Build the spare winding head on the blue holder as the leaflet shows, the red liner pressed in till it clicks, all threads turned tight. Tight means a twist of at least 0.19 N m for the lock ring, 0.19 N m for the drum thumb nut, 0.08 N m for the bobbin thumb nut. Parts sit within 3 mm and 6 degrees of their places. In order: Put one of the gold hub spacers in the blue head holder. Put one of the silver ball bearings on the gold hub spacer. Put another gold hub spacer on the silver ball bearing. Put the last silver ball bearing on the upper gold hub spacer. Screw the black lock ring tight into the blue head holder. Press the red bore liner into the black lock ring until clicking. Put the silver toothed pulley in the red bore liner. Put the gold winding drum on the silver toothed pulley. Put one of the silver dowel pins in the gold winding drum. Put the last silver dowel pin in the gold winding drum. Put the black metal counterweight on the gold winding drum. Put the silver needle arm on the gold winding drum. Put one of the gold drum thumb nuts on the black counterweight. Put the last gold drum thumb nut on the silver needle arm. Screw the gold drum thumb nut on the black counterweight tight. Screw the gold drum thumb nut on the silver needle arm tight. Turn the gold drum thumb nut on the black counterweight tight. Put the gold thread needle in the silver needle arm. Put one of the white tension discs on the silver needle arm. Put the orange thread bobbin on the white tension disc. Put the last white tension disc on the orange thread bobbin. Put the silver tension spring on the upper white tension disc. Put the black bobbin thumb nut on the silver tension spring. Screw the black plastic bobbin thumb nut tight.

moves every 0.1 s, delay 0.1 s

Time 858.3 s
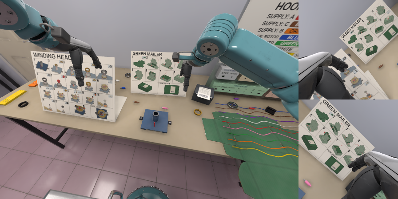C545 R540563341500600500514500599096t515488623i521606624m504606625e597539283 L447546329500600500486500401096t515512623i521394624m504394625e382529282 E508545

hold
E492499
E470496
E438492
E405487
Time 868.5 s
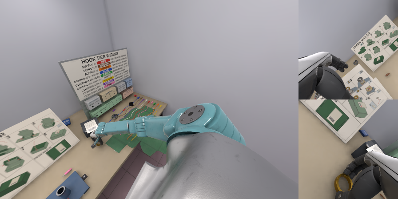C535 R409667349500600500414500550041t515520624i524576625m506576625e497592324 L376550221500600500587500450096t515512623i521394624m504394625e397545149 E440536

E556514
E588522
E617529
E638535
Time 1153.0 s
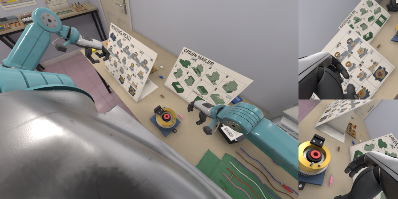C558 R563615293501600495481505598057t515510624i524582625m507583625e612568211 L438583360500600500414500450007t518469606i518437608m506456574e387562291 E539558

R544497467501515500500
R542498464501515500500
R540499462501515499500
R539500460501515499500
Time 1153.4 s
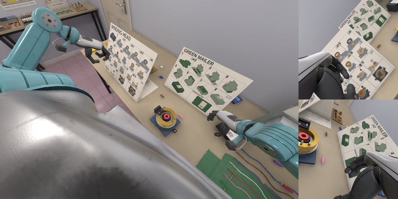C558 R581614278500600497504503600057t515510624i524582625m507583625e616564189 L438583360500600500414500450007t518469606i518437608m506456574e387562291 E539558

R537501458501515500500e502476447
R534503456500515500500
R533504455500515500500
R532504454501514500500
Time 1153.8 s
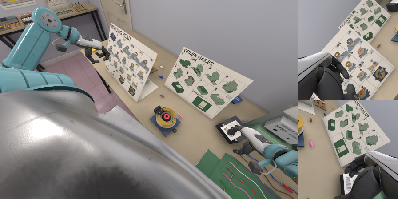C558 R596614260500600498526502597057t515510624i524582625m507583625e615553167 L438583360500600500414500450007t518469606i518437608m506456574e387562292 E539558

R530504454501514500500
R526504458501513500500
R522504464500511500500
R516504474500508500500
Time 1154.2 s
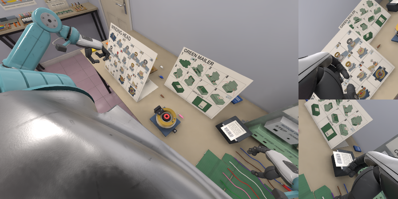C558 R608616242500600500544500590057t515510624i524582625m507583625e610540152 L438583360500600500414500450007t518469606i518437608m506456574e388562292 E539558

R510503483500505500500
R505501492
hold
hold
